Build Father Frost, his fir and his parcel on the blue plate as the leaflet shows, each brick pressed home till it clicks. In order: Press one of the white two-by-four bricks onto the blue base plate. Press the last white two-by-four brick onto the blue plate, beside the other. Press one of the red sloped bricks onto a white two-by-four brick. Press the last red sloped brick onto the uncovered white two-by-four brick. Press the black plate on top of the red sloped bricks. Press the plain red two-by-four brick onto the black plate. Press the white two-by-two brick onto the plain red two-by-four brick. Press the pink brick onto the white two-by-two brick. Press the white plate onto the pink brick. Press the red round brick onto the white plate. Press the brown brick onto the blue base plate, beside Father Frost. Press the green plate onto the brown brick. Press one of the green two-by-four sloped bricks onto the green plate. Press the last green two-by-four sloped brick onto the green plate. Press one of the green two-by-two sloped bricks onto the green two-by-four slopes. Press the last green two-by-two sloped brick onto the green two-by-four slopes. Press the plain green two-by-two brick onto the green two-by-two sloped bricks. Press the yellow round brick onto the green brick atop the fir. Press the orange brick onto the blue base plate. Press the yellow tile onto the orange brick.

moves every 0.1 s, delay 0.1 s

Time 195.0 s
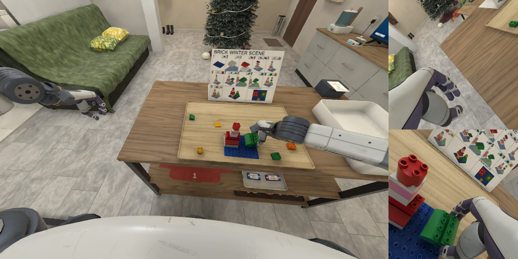C552 R574627335500600500511500599057t515512624i524584625m506584625r490542556l478542550e635560260 L402595343500600500474500403016t515469624i524438626m506438625r490460566l478461560e359549245 E505551

R502503501
R503503502
R502502503
R500502501
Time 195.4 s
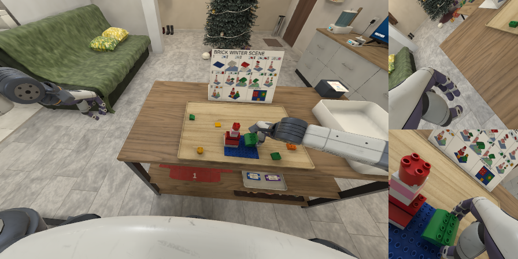C552 R574628336500600500511500599057t514512624i524584625m506584625r490542556l478542550e635561261 L402595343500600500474500403016t515469624i524438626m506438625r490460566l478461560e360549246 E505551

R497502499
R498502497
R500502496
R502502499
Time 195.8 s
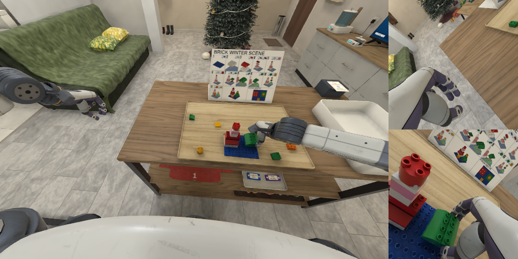C552 R573628335500600500511500599057t514512624i524583625m506584625r490542556l478542550e635561261 L402595343500600500474500403016t515469624i524438626m506438625r490460566l478461560e359549245 E505551

R503502502
R502502502
R500504501
R500508500
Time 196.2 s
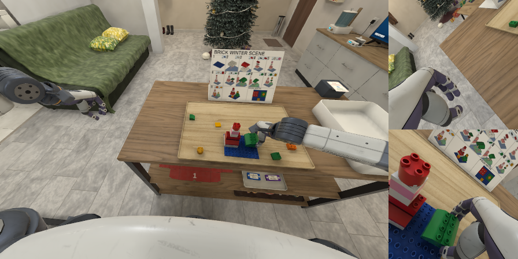C552 R574628336500600500511500599057t515511624i524583625m506583625r490542556l478542550e635561261 L403595343500600500474500403016t515469624i524438626m506438625r490460566l478461560e360549246 E505551

R500512500
R501515500
R501517500
R501516500
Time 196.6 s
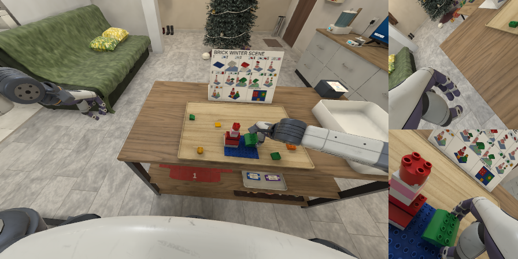C552 R574629336500600501511499599057t514511624i524583625m506583624r490542556l478542550e635562261 L403595343500600500474501403016t515469624i524438626m506438625r490460566l478461560e360549246 E505551

R501514500
R501510500
R501506500e500496502
R501505500e500497501
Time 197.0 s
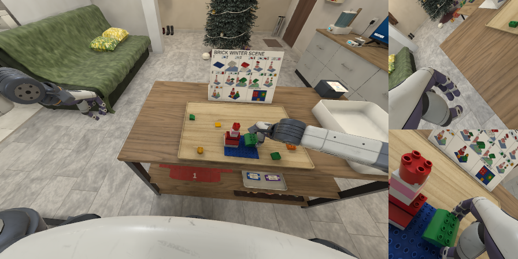C552 R574629336500600501511499599057t514511624i523582625m506583624r490542556l478542550e635562261 L403595343500600500474500403016t515469624i524438626m506438625r490460566l478461560e360549246 E505551

hold
hold
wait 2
R500503500t502524496i499489499m500489498
R500501500t500501500i500500501m500499500
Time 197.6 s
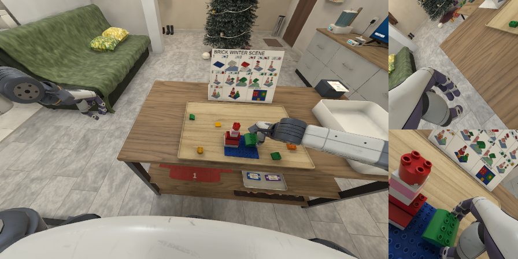C552 R574629336500600500511500599057t514511624i523582625m506583624r490542556l478542550e635560261 L402595343500600500474500403016t515469624i524438626m506438625r490460566l478461560e360549246 E505551

R500500500t500498500i500502500m500502500
Rt500496500i500504500m500504500
Rt501490499i500509499m500509500r500499502l500499501
R501499500t501493500i500508500m500509501r500497503l501498505
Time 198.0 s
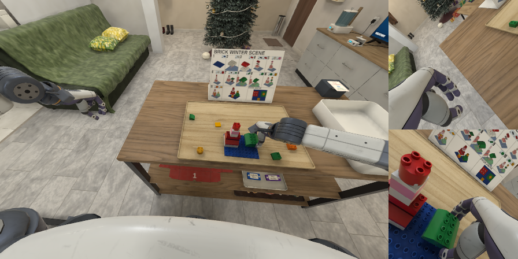C552 R573629336500600500511500599065t514507624i523586625m506586624r490542556l478542550e635560261 L402595343500600500474500403016t515469624i524438626m506438625r490460566l478461560e359549245 E505551

R501494500t501497500i500502500m500503500r500498506l500499504
R501489500t501502500i500498500m501497500l501498504
R500484500t500503500r500500503l500499504
R500484500r500500502l501499504
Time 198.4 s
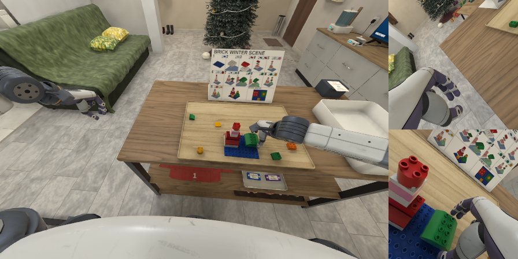C552 R574627335500600500511500599074t515502624i523591625m506591625r490540561l478540555e635560260 L402595343500600500474500403016t515469624i524438626m506438625r490460566l478461560e359549245 E505551

R499488500t500501501r500500502
Rr500500502
Rr500500502l500500501
Rt500501500
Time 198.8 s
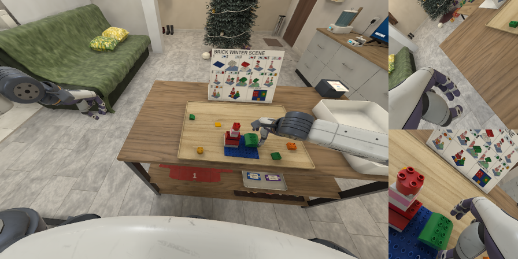C552 R573622335500600500511500599071t515503624i523590625m507589625r490540564l479539559e636558260 L402595343500600500474500403016t515469624i524438626m506438625r490460566l478461560e360549246 E505551

Rr500500501
R502499499t500511500i500487501m500488501
R505497496t500511500
R512496491500498500500t500511500i500488500m500488500
R521498484500497500500t500509500
